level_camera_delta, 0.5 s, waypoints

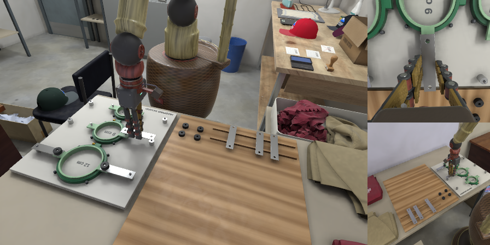R -136 489 539, 0 100 0, 27 0 96, 25. Base. Camera 559, 3 64 77, 100 -4 0

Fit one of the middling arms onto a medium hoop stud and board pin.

R499505500500501500475 B500500500
